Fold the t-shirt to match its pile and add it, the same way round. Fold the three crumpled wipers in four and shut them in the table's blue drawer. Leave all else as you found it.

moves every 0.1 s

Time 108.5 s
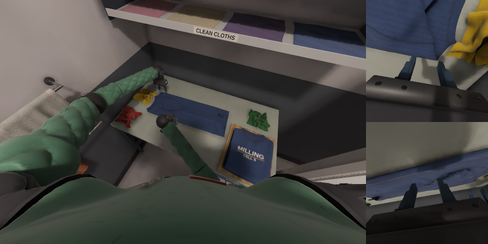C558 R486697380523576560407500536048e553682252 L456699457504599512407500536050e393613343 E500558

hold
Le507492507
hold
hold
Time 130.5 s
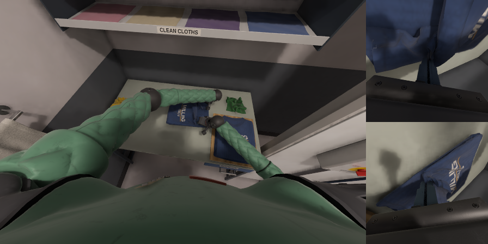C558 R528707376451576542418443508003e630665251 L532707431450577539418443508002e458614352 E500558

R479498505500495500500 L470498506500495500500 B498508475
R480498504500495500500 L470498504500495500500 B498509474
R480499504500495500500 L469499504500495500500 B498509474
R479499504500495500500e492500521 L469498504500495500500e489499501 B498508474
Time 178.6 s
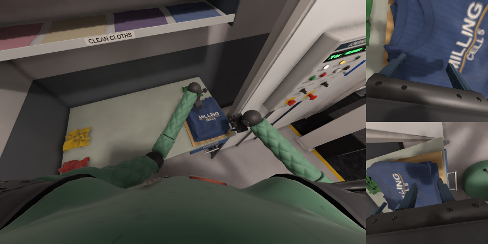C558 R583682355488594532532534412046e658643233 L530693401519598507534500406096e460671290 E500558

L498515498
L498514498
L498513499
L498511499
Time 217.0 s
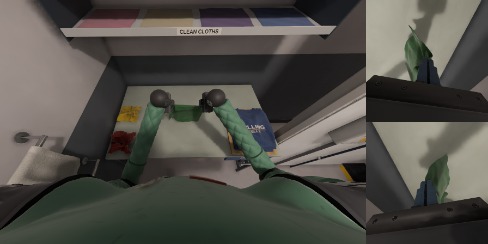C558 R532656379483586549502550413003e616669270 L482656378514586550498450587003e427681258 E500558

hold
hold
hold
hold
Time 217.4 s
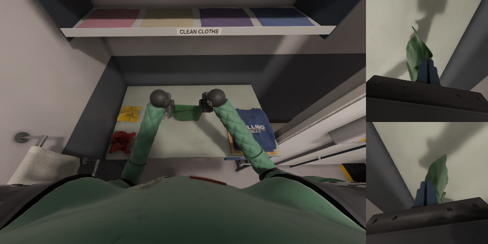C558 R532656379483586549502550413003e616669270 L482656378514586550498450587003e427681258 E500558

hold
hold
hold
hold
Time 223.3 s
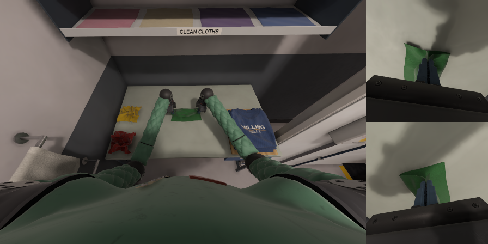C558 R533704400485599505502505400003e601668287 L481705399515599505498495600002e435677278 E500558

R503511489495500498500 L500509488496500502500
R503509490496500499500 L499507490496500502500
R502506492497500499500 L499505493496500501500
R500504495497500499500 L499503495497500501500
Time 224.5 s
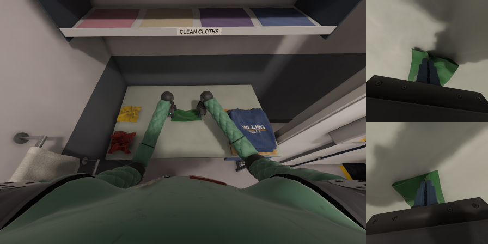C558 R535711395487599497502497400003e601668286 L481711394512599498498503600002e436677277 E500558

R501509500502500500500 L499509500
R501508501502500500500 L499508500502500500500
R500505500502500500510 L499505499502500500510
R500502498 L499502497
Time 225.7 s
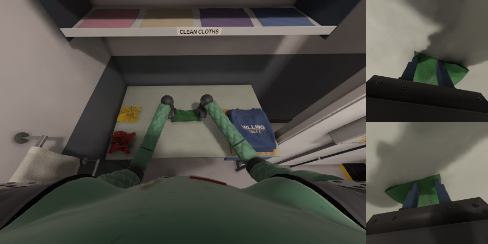C558 R536715393488599500502500400036e602670282 L481715391512599500498500600042e435679272 E500558

R499501497 L499499497
hold
R499500497
R499495497500500500500 L499494499501500500500
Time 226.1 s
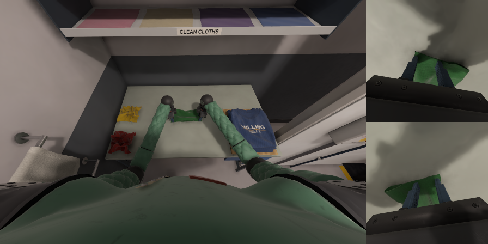C558 R536715393488599500502501400036e602670282 L481715390512599500498500600042e434679271 E500558

R500489497501500500504 L499488498502500499500
R500480497502500501500 L499480498503500499500e502500501
R501474497503500501500 L498474497503500499503
R500471497503500501500 L498471497
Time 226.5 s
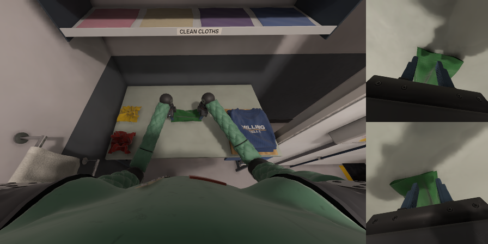C558 R536707392487599504502504400040e604670281 L481706390513599504498496600042e434679270 E500558

R500472497503500501504 L498472497502500500500
R500477498 L499477498503500499500
R500485499502500500500 L499485498
R499491499 L498492499
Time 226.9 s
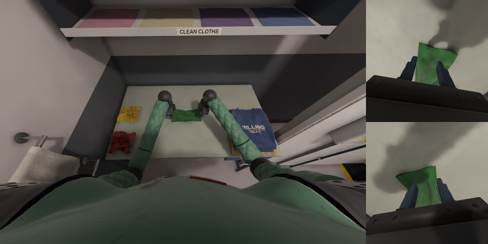C558 R536698392486599507502507400044e607669281 L481698389514599507498493600045e433679270 E500558

R499496499
L499499499
hold
R500499498 L500498499501500500500
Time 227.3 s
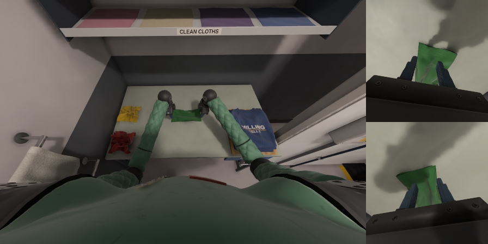C558 R536698392486599507502507400044e607669281 L480698389514599507498493600045e433679271 E500558

R501499495
R502499491501500499500
R504499484502500498500
R506499478502500498497e507503484
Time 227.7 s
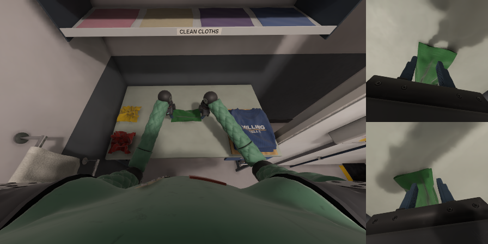C558 R538698387488599509502509400044e609669278 L481698389514599508498493600045e433679270 E500558

R509499471502500498500e510503478
R512500466502501497497e514502473
R514500460502501497500e519500468 L499499499
R515501457502500497500e521499465
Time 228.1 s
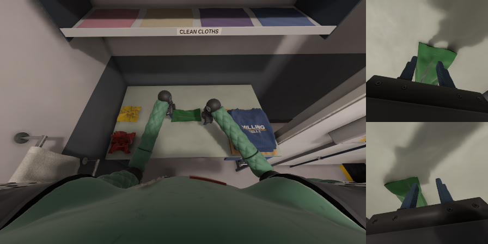C558 R542699375490599511502512401041e615670265 L481698389514599508498493600045e433679270 E500558

R517501454503500497500
R518501453503500497500
R519501451502500497500
R519502450502501497500e525490456
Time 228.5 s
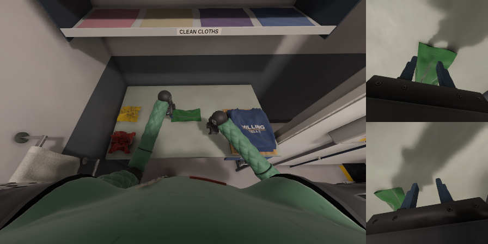C558 R551700353495599516502516401041e627667248 L480698390514599508498493600045e433679271 E500558

R520502452503501497500e524488455
R520502453503500498500e524485457
R520502456502500498500e525482459
R521502458503501497497e525480461
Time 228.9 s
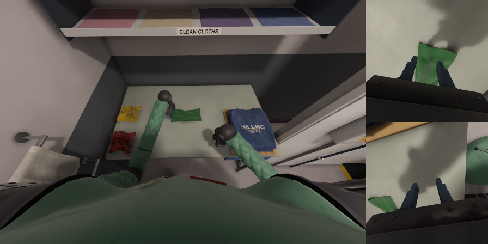C558 R559701337498598519502520402041e638661228 L480698390514599508498493600045e433679271 E500558

R522503460504501497500e525476460
R524505459505500498500e528471456
R528506458506500499500e530464453
R532508456506500498500e531458452
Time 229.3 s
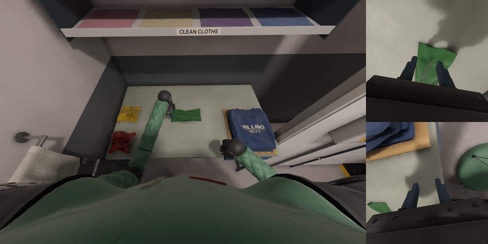C558 R571704318501596527502527404038e650648209 L480698390514599508498493600045e433679272 E500558

R536510456506500498500e531453453
R536511459507501498500
R537512464507501499500
R537512468507500499497
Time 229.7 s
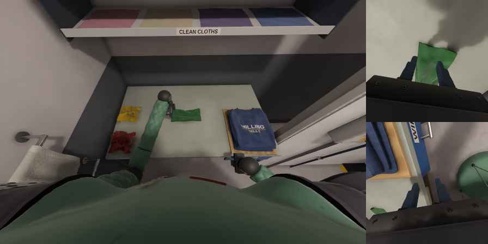C558 R587709303503593536502536407038e661628190 L480698391514599508498493600045e432679272 E500558

R534512478506500498500
R533513484506501498500
R531513493506500500500e505479485
R531514497506500501500e506482490
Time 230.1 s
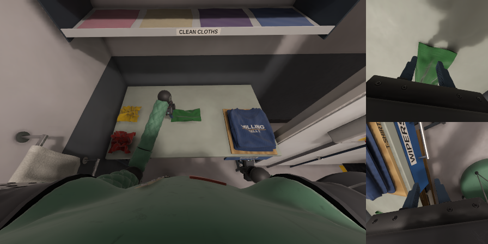C558 R601715298503590544502544410035e666615181 L480698391514599508498493600045e432679272 E500558

R533516500505500501500e506485495
R534518501505499501500
R535518502505499501500
R533518501505499501500
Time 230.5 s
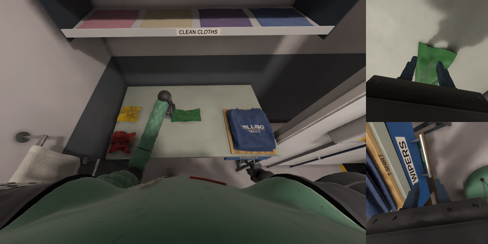C558 R615723299501586550502550414035e668609179 L480699391514599508498493600045e432679272 E500558

R529516501505499501500
R524513501504500501500
R518510500504500501500
R511506500
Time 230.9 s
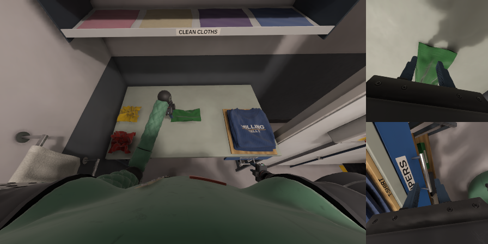C558 R625729299499583555501555417035e668607178 L479698391514599508498493600045e432679272 E500558

R505502500502499500500
hold
hold
R499498499
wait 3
R500498500
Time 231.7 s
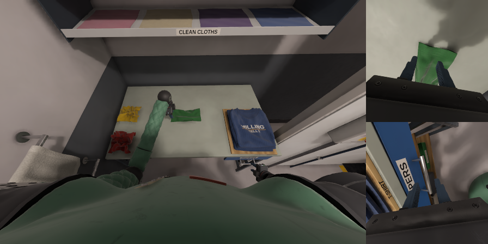C558 R626729299499583556502556417035e668607177 L480698391514599508498493600045e432679272 E500558

hold
hold
hold
R499502502
R498507505
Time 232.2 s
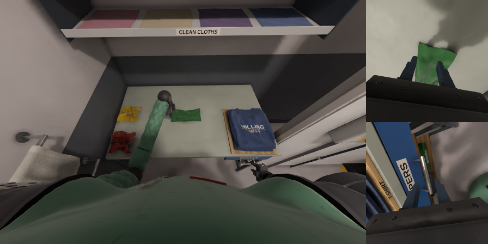C558 R626730300499583556502556417035e668608178 L480698391514599508498493600045e432679272 E500558

R499513509
R499517511
R499519513
R499518512
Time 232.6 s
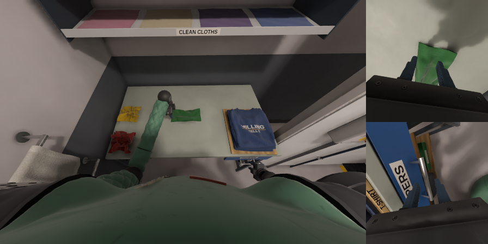C558 R626737305499583556502556417035e666615182 L480699391514599508498493600045e432679272 E500558

R499514510
R498509507
R499504503
hold
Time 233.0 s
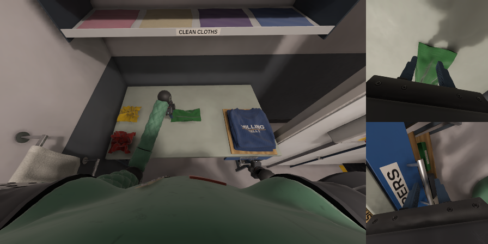C558 R625742308499583556502556417035e665619185 L480698391514599508498493600045e432679272 E500558

hold
R499498499500500500493
hold
hold
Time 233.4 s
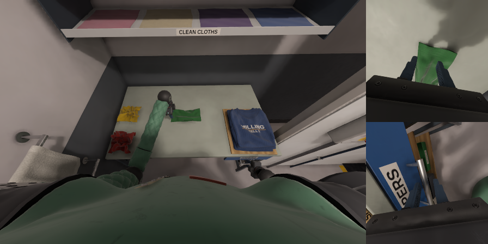C558 R625742308499583556502556417028e665619186 L480698391514599508498493600045e432679272 E500558

R499498499500500500493
hold
R499499499500500500493
hold
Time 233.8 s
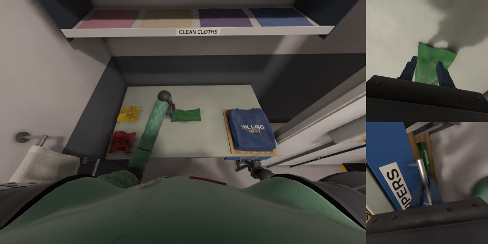C558 R625742308498583556502556417016e665619186 L480698391514599508498493600045e432679272 E500558

R499498499500500500494
hold
R500498499500500500496
hold
R500498499500500500496
hold
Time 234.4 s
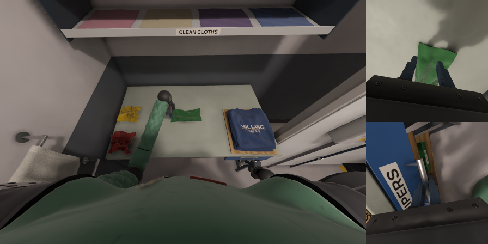C558 R625742308498583556502556417012e666619186 L480698391514599508498493600045e432679272 E500558

hold
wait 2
R500498494499501499500
R500498489
R500499482497501499500
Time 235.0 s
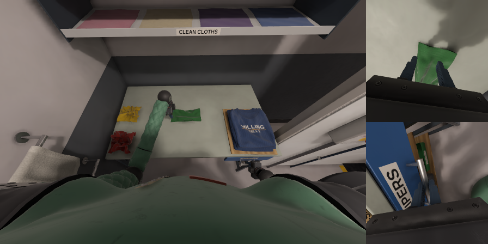C558 R625742306499583555502555417012e665618184 L480699390514599508498493600045e432679272 E500558

R500499476496501498500
R500499472495501498500
R500499471495501498500
R500499471494501498500
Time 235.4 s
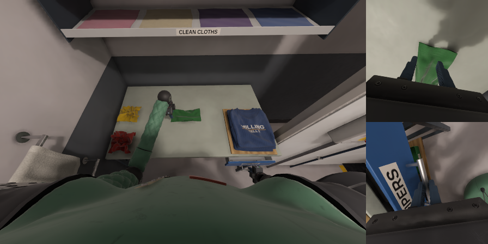C558 R626742296502587550502550413012e666614181 L480698391514599508498492600045e432679272 E500558

R500499469494501498500e503488492
R500499467494501498500e503488491
R500499466494501498500e503488492
R500499465493501498500e504487495
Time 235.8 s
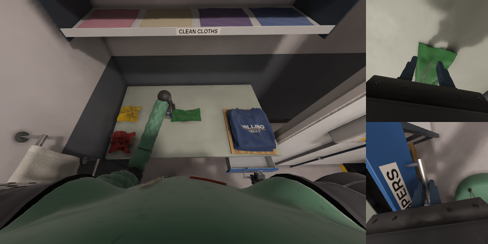C558 R626742282505591542502542409012e666609176 L480698391514599508498493600045e432679272 E500558

R500500465493501498500
R500500465493501498500
R500500465493501497500
R500500466493501497500
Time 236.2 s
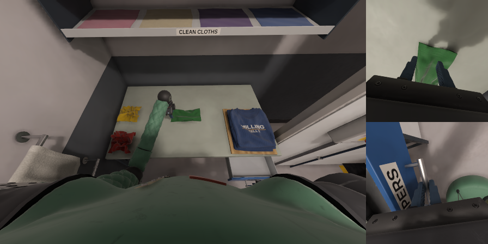C558 R627742270508593535502535406012e667603172 L480698391514599508498493600045e432679272 E500558

R500500467493501498500
R500500469494501498500
R500500472495500499500
R500500475495500499500
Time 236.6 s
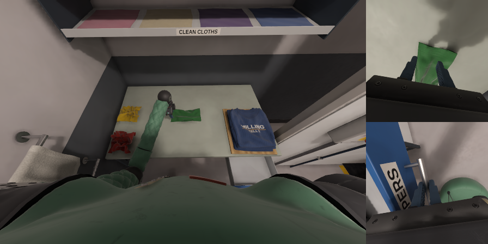C558 R627742258511596527502527404012e667599169 L480698391514599508498493600045e432679273 E500558

R500500478495501498500
R500500482496501498500
R499500485497500499500
R499500491
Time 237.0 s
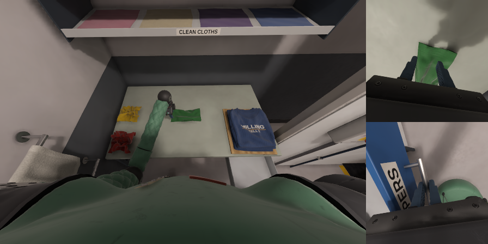C558 R627742250513597521502521402012e668596168 L480698391514599508498493600045e432679273 E500558

hold
R499500499
hold
R499500499
R499500495499500499500
R499500490
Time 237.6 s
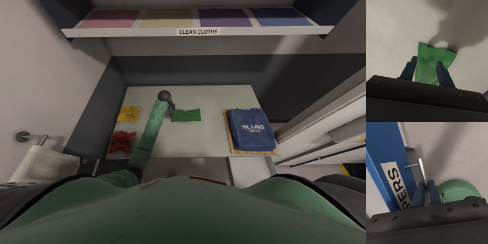C558 R627742249513597521502521402012e668596168 L480698391514599508498493600045e432679273 E500558

R499500486498500498500
R500500485
R499500487498500498500
R499500487
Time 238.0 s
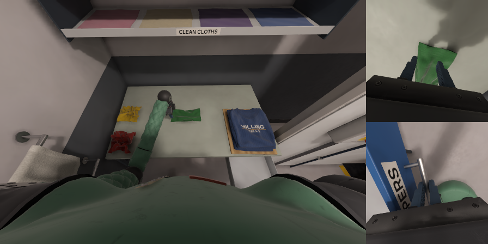C558 R627742244516597518502518402012e667594166 L480698391514599508498493600045e432679273 E500558

R499500487498500498500
R500500486498500498500
R499500487498500498500
R499500487e496499494
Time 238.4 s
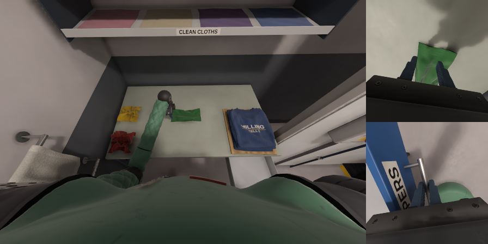C558 R628742239518597517502517401012e666593163 L480698391514599508498493600045e432679273 E500558

R499500483497500499500
R500500479496501498500
R500500474496501498504e503495501
R500500471495501498504e506493504
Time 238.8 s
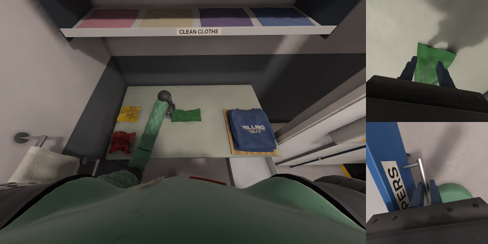C558 R628742237519597517502517401016e664593160 L480698390514599508498493600045e432679271 E500558

R500500471495501498504e506493504
R500499473495500499504e505494504
R499499475495501499504e504495502
R499499477495501499504
